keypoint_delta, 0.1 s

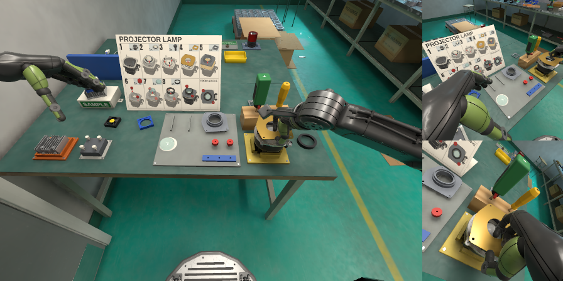R 205 440 377, -1 100 -2, 6 2 100, 16, tips 18 25 107, 17 67 108, 6 44 64, -10 42 57, -22 41 52. L -298 267 337, 54 82 -21, -35 -1 -94, 96, tips 15 12 123, 21 -106 124, 4 -106 125, -13 -107 122, -28 -104 102. Base. Head -1 51. Camera 554, 0 78 63, 100 0 0

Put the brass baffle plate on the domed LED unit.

R502501499497500517495499487t499502499i501495498m500500500r500499500l500500501 L500500500 B500500500
